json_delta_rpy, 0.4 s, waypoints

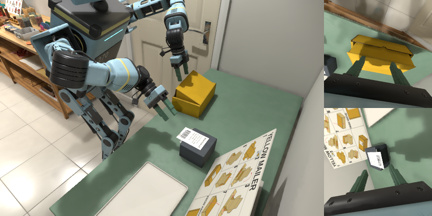R 558 -254 144, 75 -22 -62, -60 16 -79, 60. L 523 53 160, 26 -3 -96, 15 99 1, 71. Base. Camera 766 -867 715, -28 72 -64, 93 37 0

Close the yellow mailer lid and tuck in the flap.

{"right": {"position": {"x": 0.3, "y": 0.0, "z": -0.2}}, "left": {"position": {"x": 28.6, "y": 1.1, "z": 0.0}, "rotation": {"roll": 0.7, "pitch": 4.4, "yaw": 0.0}, "grip": 0.55}, "base": {"forward": 0.1, "left": -0.2, "turn_left": 0.0}}
